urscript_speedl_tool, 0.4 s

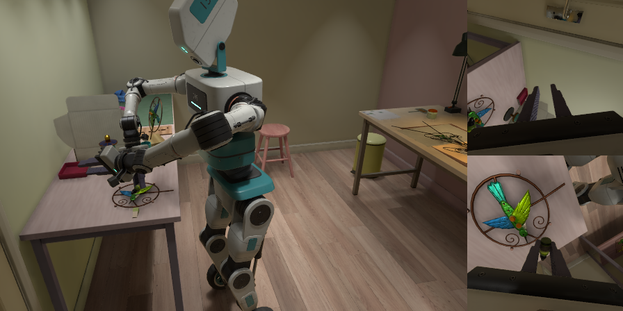R -401 709 1196, 11 94 -32, 85 -26 -47, 24. L -504 519 998, -88 27 39, -39 -87 -28, 29. Base. Camera 1579, -1 43 90, 100 2 0

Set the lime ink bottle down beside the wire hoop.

speedl(in_tool([0.011, 0.104, 0.045, 0.61, -0.09, 1.15]), a=5) # right
rq_move(214) # right
speedl(in_tool([0.093, 0.075, -0.082, -0.24, 0.15, -0.16]), a=5) # left
rq_move(197) # left
set_base([0.000, 0.000, 0.000])
